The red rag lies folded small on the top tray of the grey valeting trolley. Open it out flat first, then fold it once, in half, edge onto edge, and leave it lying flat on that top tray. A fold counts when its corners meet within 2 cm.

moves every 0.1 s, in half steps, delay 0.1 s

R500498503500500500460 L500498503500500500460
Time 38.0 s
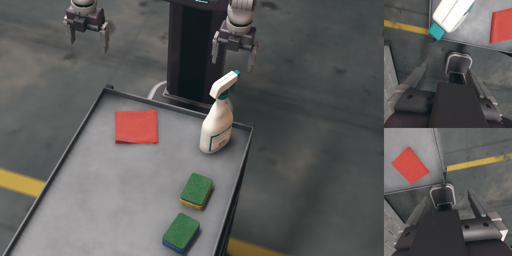C549 R445770561499600500404499529094e461678620 L551769548500600501404499528094e559670604

R500498503500496500460 L496498501500494500460
R498498504500492500460 L490498501501486502460
R498498504499488498470 L484498500501478502468
R498498507499482498500 L480498499501470502500
R498498507498480501500 L476498500501466502500
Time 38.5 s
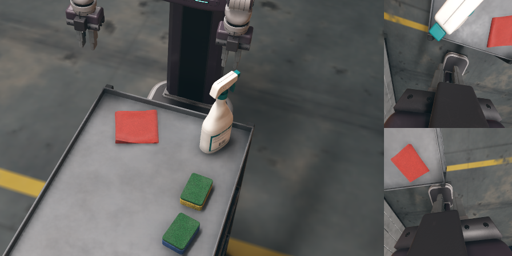C549 R445770561500600500403500523023e461678620 L549769548499600502402499519023e558670603

R498498507498480501500 L475500498503466503500
R498498507500480500500 L476500500503466503500
R498500507500480500500 L476498497503466503500
R498500507499480498500 L476498497503466503500
R498500507499480498500 L476500500503466503500
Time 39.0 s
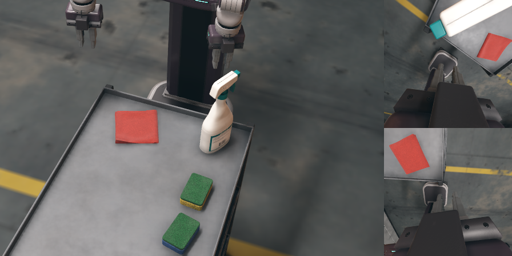C549 R444770563500600499400500502024e460677621 L541769547496600504401497483024e556672601

R498500507500480500500 L476500500500466503500
R498500507498480501500 L477502499500468503500
R497502508498482501500 L470506497503468503500
R494508511500482500500 L456512496503466503500
R493516514499480498500 L445520495503466503500
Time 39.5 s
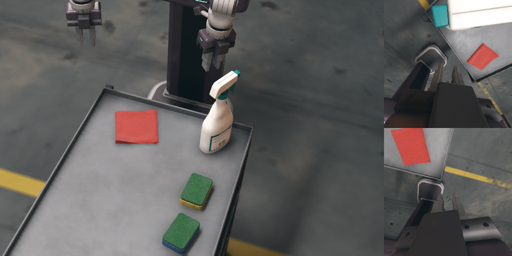C549 R444770564500600498401500485024e460677622 L535770546494600504410496456024e553673599

R492522515499480498500 L440526492503466503500
R492524515500480500500 L437530492500466503500
R493526517500480500500 L437534492500466503500
R493524517498480501500 L437534492503466503500
R493524517498480501500 L435532490501466504500
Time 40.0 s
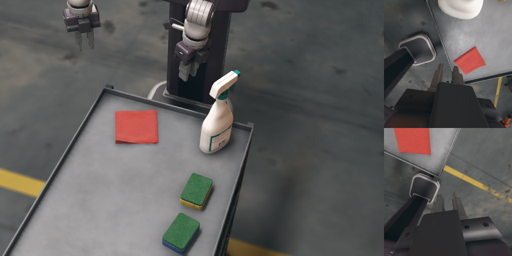C549 R441777568501600498406500465024e458678622 L517779544491600504432497427024e545679594

R495524515499480498500 L435532490501466504500
R495524515499480498500 L437534492501466504500
R493526517500480500500 L437534492501466504500
R492524515498482501500 L437532492501466504500
R493524514498480501500 L437532492503466503500
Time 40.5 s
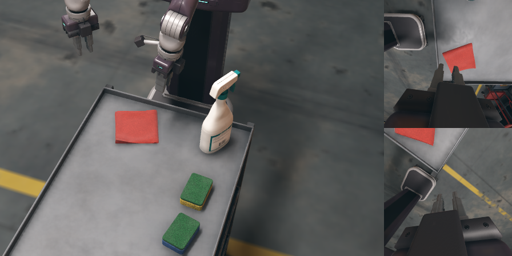C549 R439785572502600498415501448024e456680621 L499788541488599503460497409024e535689589

R495524515500480500500 L437534492503466503500
R495524515500480500500 L437534489500468503500
R495524515497480500500 L437534489500468503500
R495524515497482500500 L441532490501468504500
R493520514500484500500 L445528492501470504500
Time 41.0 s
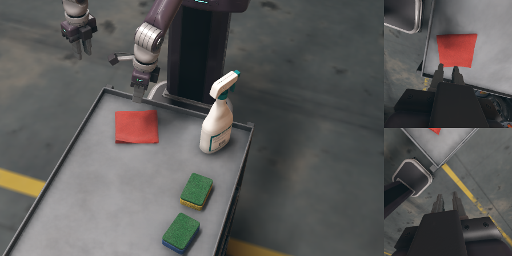C549 R437792575503600497426500432024e454682620 L482798538486599501490499400024e524701585

R496516511500486500500 L457522493500476503500
R499512508500490500500 L469516495500482503500
R501506507500494500500 L482508497500488503500
R501502504
hold
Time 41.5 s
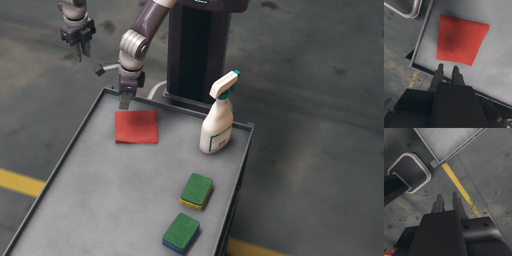C549 R436796577503600497433500425024e452684619 L472803536484599499508500400024e518710584

hold
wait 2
R501496502
R503496503 L504498502
hold
L503496503
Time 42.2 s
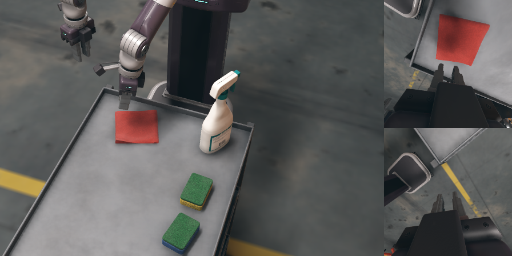C549 R436796578503600497433500425024e452684619 L472803536484599499508500400024e518710584

hold
hold
L501502502
L495518504499500498500
L489534509500500497500
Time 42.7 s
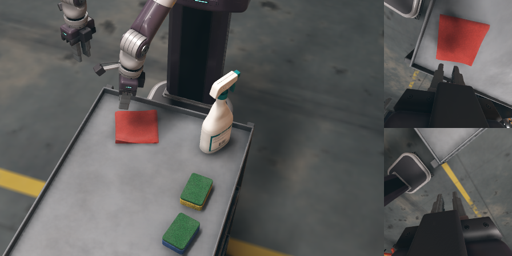C549 R436796578503600497433500425024e452684619 L472803536484599499508500400024e518710584

L485550510500498497500
L482558510499498496500
L484556509499498496500
L488550508
L495540504
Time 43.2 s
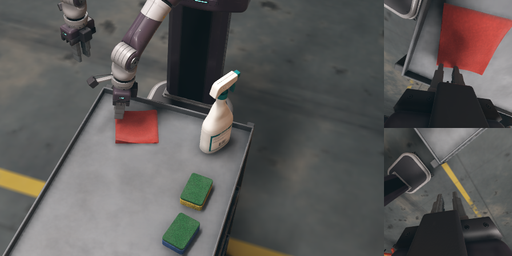C549 R436796577503600497433500425024e452684619 L468818539488599499509500400024e513722584

L500530503
R503496500 L503516503
L503512503
R502500499 L503508503
L503506503
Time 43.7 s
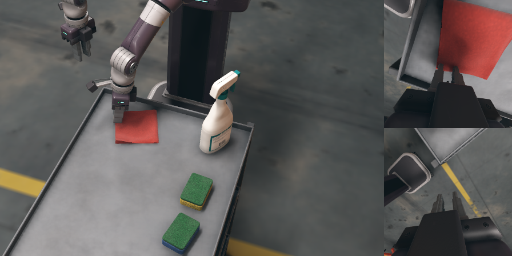C549 R436795578503600497433500425024e452684619 L467822539488599498509500400024e512727583

R501498502 L503504503
hold
L503502503
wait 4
L503502503503500500500
L503502503506500500500
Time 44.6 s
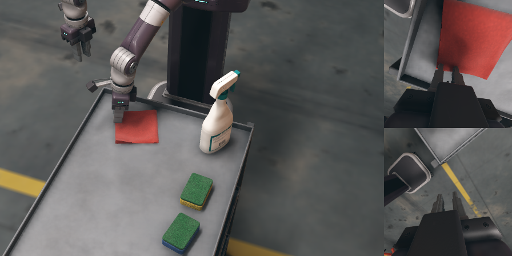C549 R436796578503600497433500425024e452684619 L467821539488599498509500400024e512726584

hold
L504502502500500500490
L504502499500500500490
L505502496500500500490
L505502493500498500493
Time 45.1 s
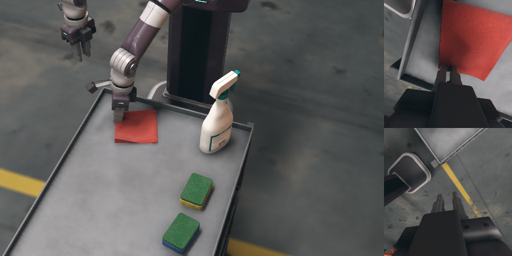C549 R436796578503600497433500425024e452684619 L467821539488599501509502400014e513727583

L503502495500498500495
hold
hold
L504498502
L504492502
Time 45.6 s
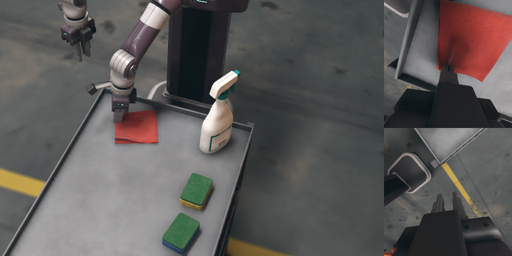C549 R436796578503600497433500425024e452684619 L467822538488599501510502401003e513729582

L504488502
L503484500
L503480500
L501482502
L501488502
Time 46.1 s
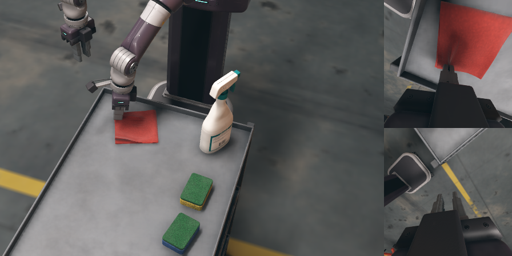C549 R436796577503600497433500425024e452684619 L467819537488599501510502401003e513726583

hold
hold
hold
hold
R506498498500500500476 L507492502497508503500
R510500494 L513486499493518504500
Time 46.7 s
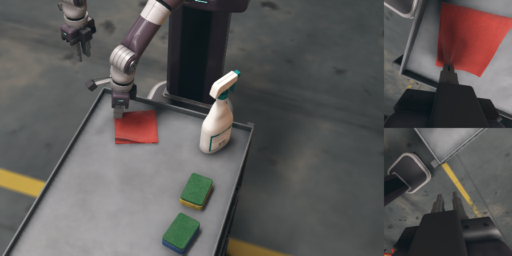C549 R436796577503600497433500425024e452684619 L467817537488599501510502401003e513725583

R513500491 L518480500491526505500
R514500488 L520478498491530505500
R515498487 L520476498490530506500
R515498487 L520476498488530505500
R516500488 L523474499488532505500
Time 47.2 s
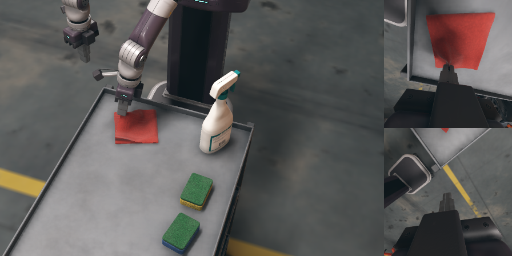C549 R439796574503600497433500425000e454685618 L471813537483598496487493401003e517715583

R518502487 L523474499490532506500
R517500486 L520476498490532506500
R514500485 L520478498488532505500
R514500485 L520480496488532505500
R515500487498498501524 L521482497490532506500
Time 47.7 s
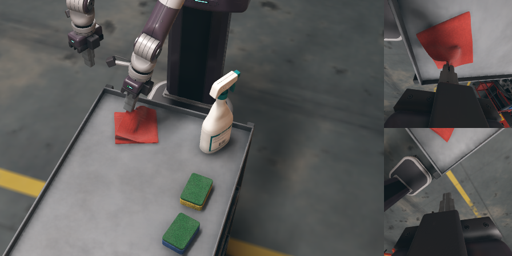C549 R443797570503600498433500426000e456686615 L477806536475597491459481411003e522706585

R517502486498494501500 L523484496490530504500
R520502483500488500500 L522486494489532502500
R521502479499484498500 L522492492489532502500
R521504476499480498500 L522494492487532501500
R521504476499476498500 L522494492487532498500
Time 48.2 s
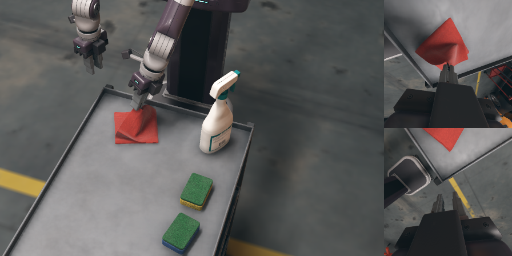C549 R447798565503600497440500420024e458688612 L482803534469594490436471429003e528702584

R521504476499476498500 L523496490487532498500
R523504475497476497500 L523496490489532499500
R523504475497478497500 L523498490489532499500
R521504476499478498500 L523498490486532499500
R520506477499476498500 L523500490486532499500
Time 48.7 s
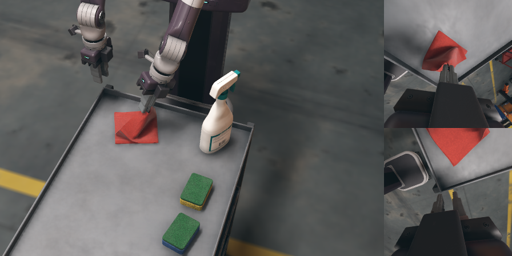C549 R453799558506600498459500409024e461693608 L488802530466593489418464456003e532702583

R523504477499476498500 L522498489489530499500
R524506476499478498500 L522500492489528499500
R536514466499486498500 L516498494492522499500
R551522455499492498500 L509498498494512500500
R555524454
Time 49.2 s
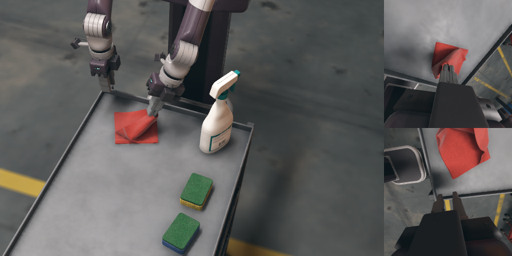C549 R460802550507600499477501403024e464699603 L493803528463592488409461483003e537703582

R552524460
R543520467
R530514476
R516506488
hold
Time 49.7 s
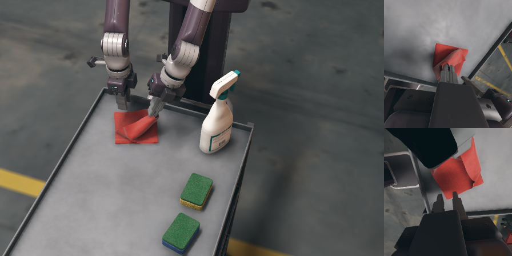C549 R472808539508600499479501402024e471709596 L494803527463592488409461485003e537702582

hold
hold
hold
hold
R497498503
hold
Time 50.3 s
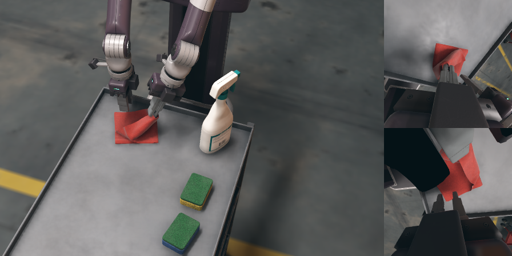C549 R473808539508600498479500402024e471710596 L494803527463592488409461485003e537702582

hold
L500498503
hold
R500502503
R499514498501500504500
R499530496502498509500
R498546494501498510500
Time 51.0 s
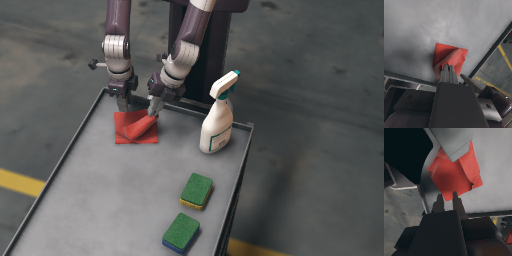C549 R473810539507600499479500402024e471711596 L494803527463592488409461485003e537702582

R498554494501498510500
R499546496501500507500
R500532500
R500516503 L500498503
R500508503
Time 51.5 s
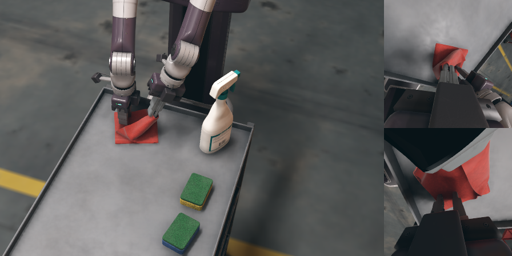C549 R472822537500600501480501402024e473722592 L494803527463592488409461485003e537702582

R500506503
hold
R501504504
hold
hold
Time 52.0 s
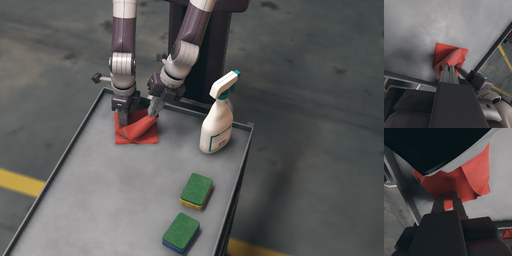C549 R472822537499600500480500402024e473722592 L494803527463592488409461485003e537703582

R500504500500500500490
R497504497500500500490
R499504496499500498490
R497504497499500498493
R500502500500500500495
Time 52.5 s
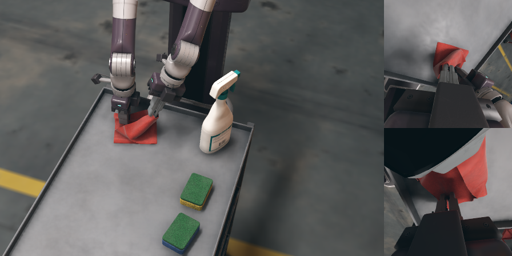C549 R472822536500600500480500402005e473723592 L494803527463592488409461485003e537703582

R500502503
R500500503
R500494503
R500488503
R500484503
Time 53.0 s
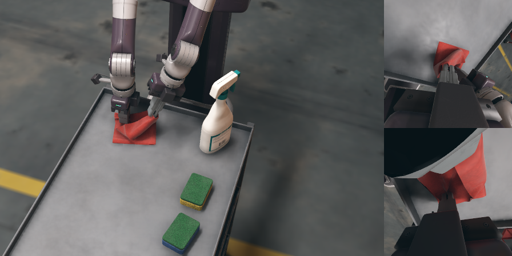C549 R472821536499600500480500402002e473723592 L494803527463592488409461485003e537703582

R500482503
R501482504
hold
hold
hold
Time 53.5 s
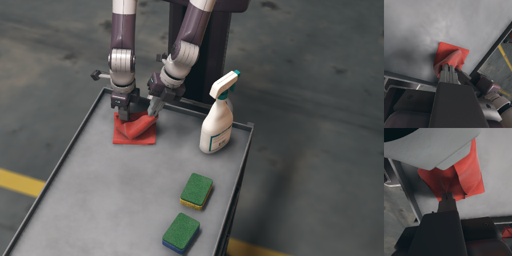C549 R472818536499600500480500402002e473720593 L494803527463592488409461485003e537702582

hold
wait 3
R496488501495494504500 L502494499500502497500
R490476498489488509500 L505488496499504493500
R486468496485482516500 L508484493496506490500
R486462496482478519500 L509482492497506487500
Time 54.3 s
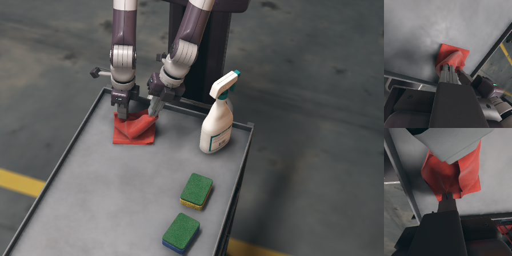C549 R470815535495600495486494401002e474717594 L494801526466593488407464487003e536702582

R485458495482476519500 L509480492498506486500
R485458495482476519500 L509480492498508486500
R485460495480476520500 L509480492497508487500
R485458495480476520500 L509478489497506487500
R485458495480476520500 L509478489497506487500
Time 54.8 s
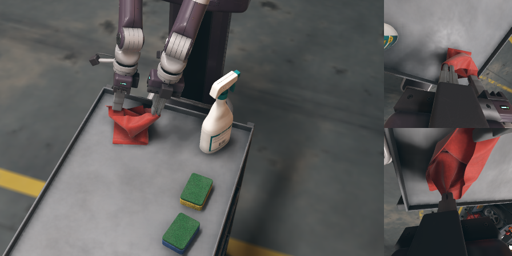C549 R466804533481595474511476404002e476704600 L497796524477596487403476495003e535700582

R486458493482476519500 L511480491498506486500
R486458491482476519500 L509482492498506486500
R486460491480478520500 L508480491495506486500
R488462489480476520500 L508480488495508486500
R490460485482476519500 L506480489497508487500
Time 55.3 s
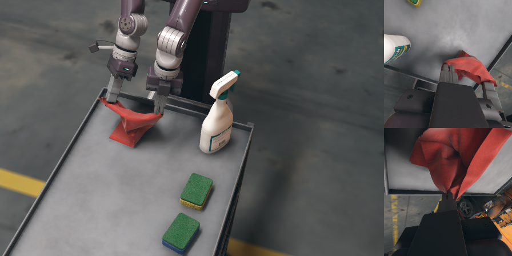C549 R463793530473584453537464414002e477697607 L499791520489598486401489501003e533699582

R490462482480476520500 L505482488498506486500
R489462478480476520500 L507480483497506487500
R486454469483480523500 L504468468486508493500
R482444458486484526500 L501456449477510499500
R481442445488486526500 L496450432470510502500
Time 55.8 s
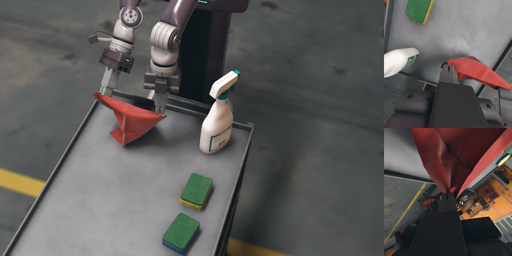C549 R459782523470569434561461431002e476697615 L500784513497598479400499509003e532700582

R480444432488488526500 L490450421467510505500
R481448424487490527500 L486450417466512506500
R481448418487490527500 L484448415466512506500
R481448418487490527500 L486448417466512506500
R483450419487490527500 L487446418466512506500
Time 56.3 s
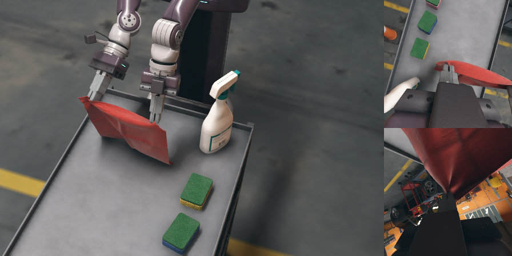C549 R454768503462553424577472442002e475701608 L497771491489587452402498520003e533702580

R485454425487490525500 L488450426467510505500
R487458434489490523500 L487454434470510505500
R489466451492492518500 L491464450476508505500
R492474467492494512500 L494474466483506505500
R497484484 L497486484
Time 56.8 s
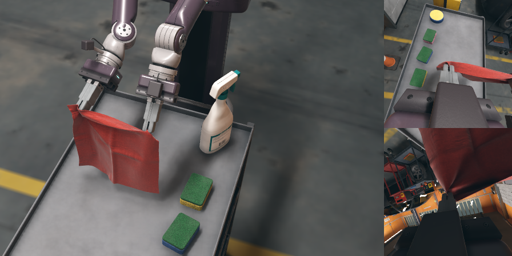C549 R450758485459538417586484451002e474710599 L494760473480572433404500529003e534708575

R500494497 L500494497496500501500
hold
hold
hold
hold
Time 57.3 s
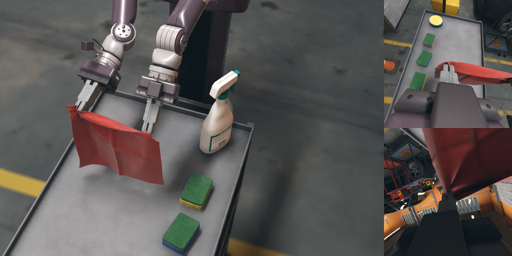C549 R450756484460536416586485452002e474712598 L494759471479570431404500529003e534710575

hold
hold
hold
hold
hold
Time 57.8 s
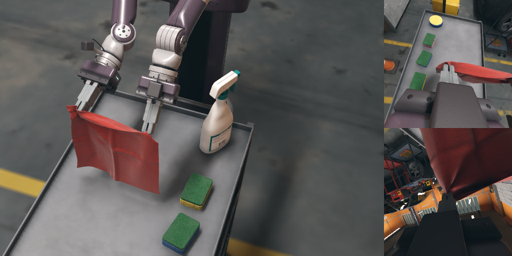C549 R450757484460536416586485452002e474712598 L494759471479570431404500529003e534710574

hold
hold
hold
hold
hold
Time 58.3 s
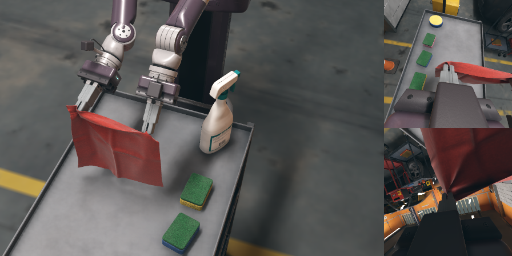C549 R450757484460536416586485452002e474712598 L494760471479570431404500529003e534710574

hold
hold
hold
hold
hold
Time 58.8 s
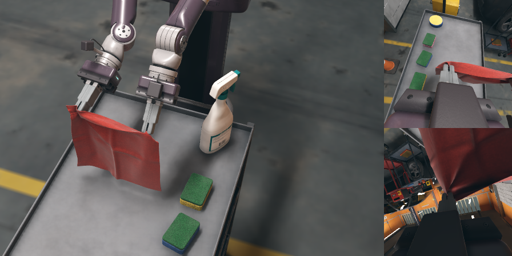C549 R450757484460536416586485452002e474712598 L494760471479570431404500529003e534710574

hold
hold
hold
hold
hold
